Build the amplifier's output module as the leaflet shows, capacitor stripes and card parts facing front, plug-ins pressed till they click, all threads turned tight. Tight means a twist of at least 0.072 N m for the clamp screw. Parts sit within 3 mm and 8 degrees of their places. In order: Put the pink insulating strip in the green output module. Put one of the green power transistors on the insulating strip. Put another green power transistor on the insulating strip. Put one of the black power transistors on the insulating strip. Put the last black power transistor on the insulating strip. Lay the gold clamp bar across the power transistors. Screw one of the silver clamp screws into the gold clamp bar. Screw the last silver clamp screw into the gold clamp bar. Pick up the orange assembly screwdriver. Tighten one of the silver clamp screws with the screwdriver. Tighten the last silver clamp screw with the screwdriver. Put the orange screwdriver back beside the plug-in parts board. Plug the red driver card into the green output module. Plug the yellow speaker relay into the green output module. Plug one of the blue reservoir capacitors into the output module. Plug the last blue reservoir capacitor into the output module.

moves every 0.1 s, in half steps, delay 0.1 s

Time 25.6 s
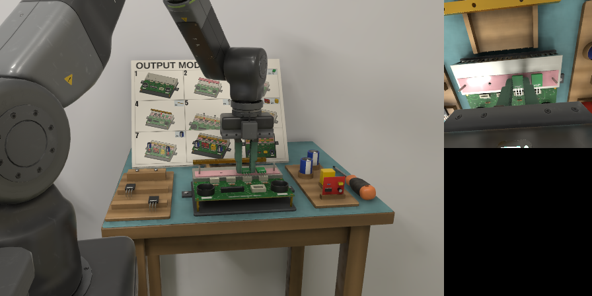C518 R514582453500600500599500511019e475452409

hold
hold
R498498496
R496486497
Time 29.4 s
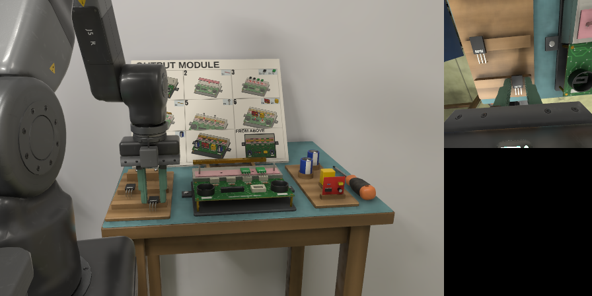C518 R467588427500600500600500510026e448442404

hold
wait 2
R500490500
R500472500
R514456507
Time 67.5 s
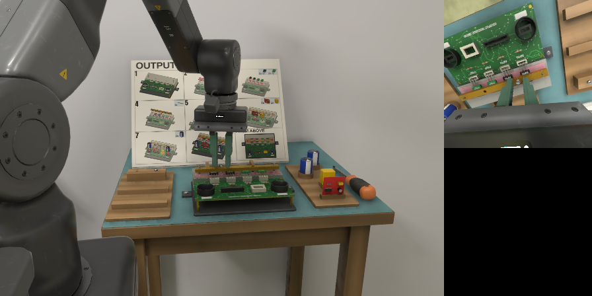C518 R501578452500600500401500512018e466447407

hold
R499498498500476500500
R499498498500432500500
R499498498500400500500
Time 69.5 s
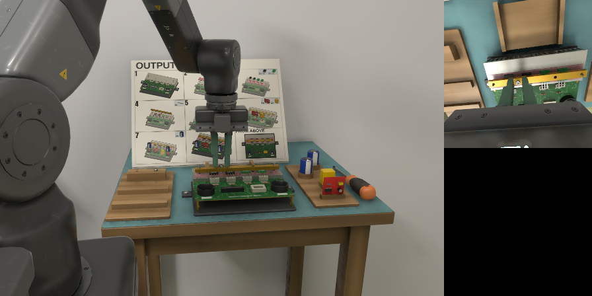C518 R501578452500600500596500528015e466447407

R498500496500388500500
R498498496500388500500
R499498498502388499500
R499498498502388499500
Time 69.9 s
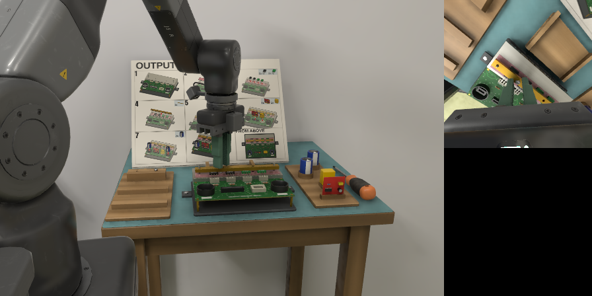C518 R501578452500600500534500594015e466447407

R499498498500390500500
R499498498500390500500
R499498498500388500500
R496498497500388500500
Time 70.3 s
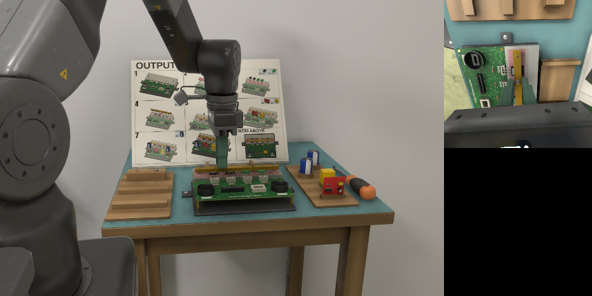C518 R501578452500600500463500593015e467447407

R497498499500388500500
R499498498500414500500
R499498498500458500500
hold
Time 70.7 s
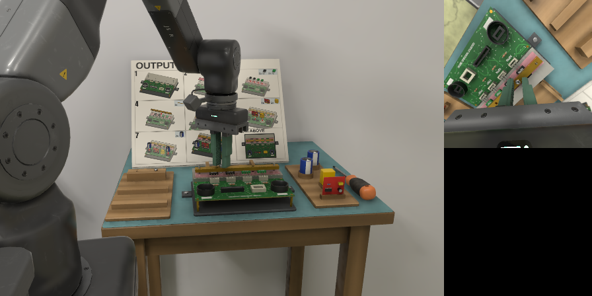C518 R501578452500600500417500555015e466447407

hold
R498498496502500499485
hold
R499498498
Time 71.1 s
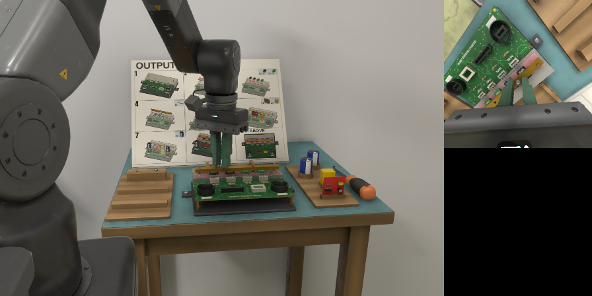C518 R501578452500600500417500555015e466447406

hold
hold
hold
R499498498500508500500
R499498498500546500500
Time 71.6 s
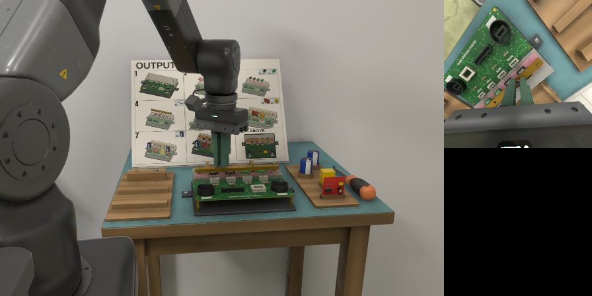C518 R501578452500600500418500557008e466447407

R499498498500588500500
R499498498500608500500
R499498498500610500500
R499498498500610500500
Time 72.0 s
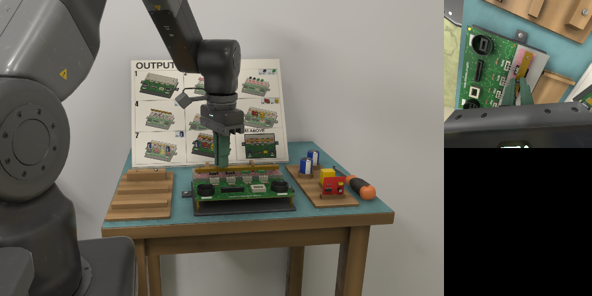C518 R501578452500600500467500594008e466447407

R499498498500612500500
R499498498500612500500
R499498498500612500500
R499498498500612500500
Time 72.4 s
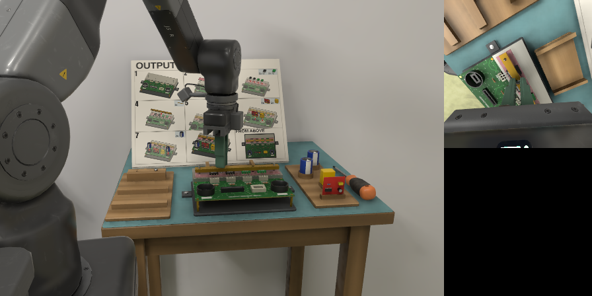C518 R501578452500600500547500588008e467447407

R499498498500612500500
R499498498500612500500
R500498500500612500500
R500498500499612498500
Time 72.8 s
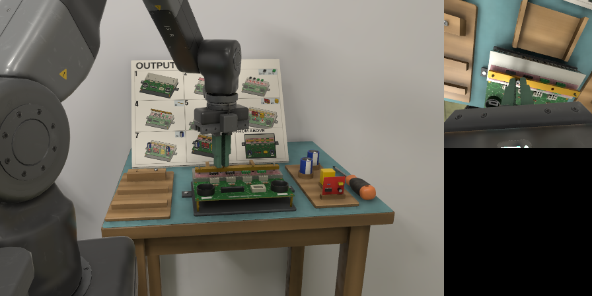C518 R501578452500600500597500524008e467447407

R500498500499610498500
R500498500502610499500
R500498500502612499500
R500498500502612499500
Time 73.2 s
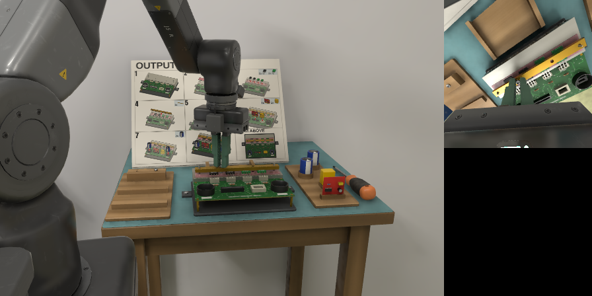C518 R501578452500600500577500437008e466447407

R500498500500612500500
R500498500500612500500
R500498500502612499500
R500498500501612497500
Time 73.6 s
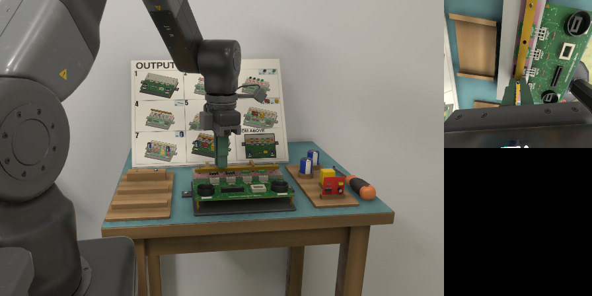C518 R501579452499600500515500401008e467447407

R500498500500612500500
R501498497500610500500
R501498497502610499500
R501498497499612498500
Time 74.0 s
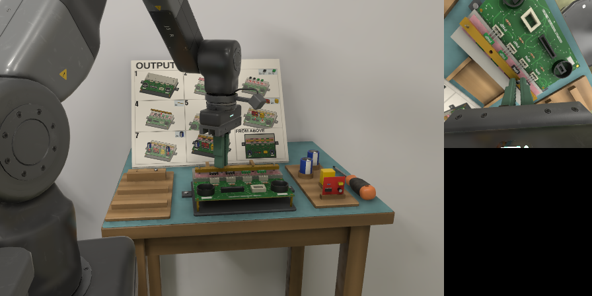C518 R501579452499600500438500422008e467447407

R499498498499612498500
R499498498499612498500
R499498498502604499500
R499498498502566499500
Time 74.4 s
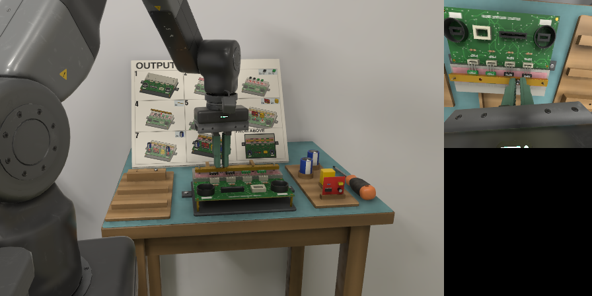C518 R501579452500600500400500502008e467447407

R499498498500524500500
hold
hold
R499498498500500500510
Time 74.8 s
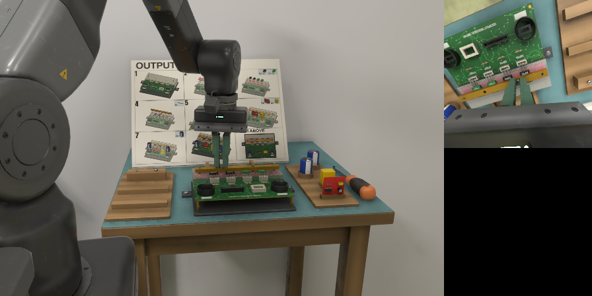C518 R501579452500600500401500512008e467447407

R499498498500500500507
hold
hold
R498498496502492499500
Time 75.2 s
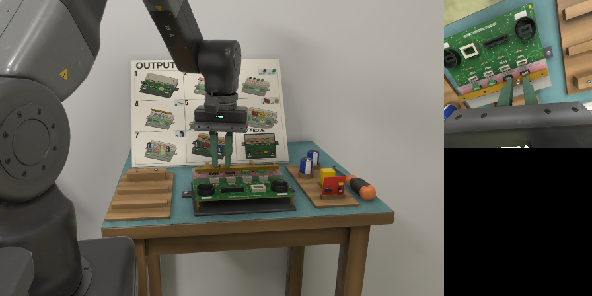C518 R501579452500600500401500512018e467447407

R498498496502454499500
R499498498500412500500
R499498498500392500500
R499500498500388500500
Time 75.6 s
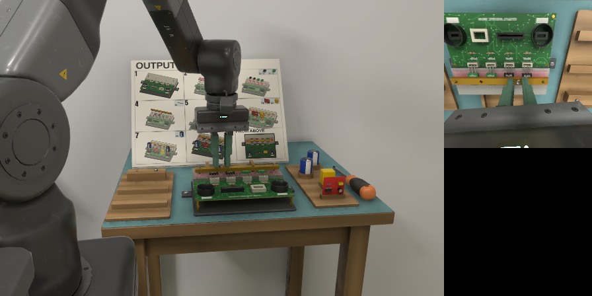C518 R501579452500600500409500460015e467447407

R498498496500388500500
R497498499500388500500
R497498499500388500500
R499498498500388500500
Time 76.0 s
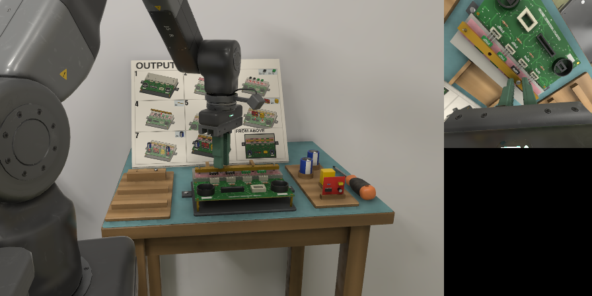C518 R501579452500600500479500402015e466447407

R498498496500388500500
R498498496500388500500
R499498498500390500500
R499498498500390500500
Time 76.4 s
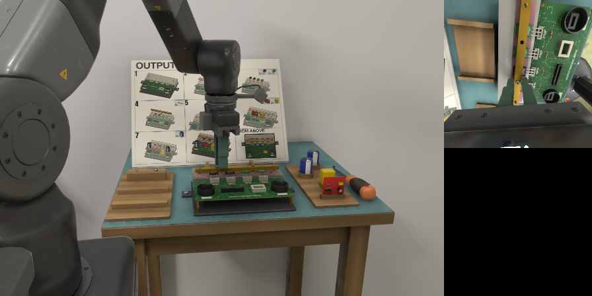C518 R501579452500600500549500413015e466447407

R499498498500388500500
R499498498500388500500
R499498498500388500500
R498498496500388500500
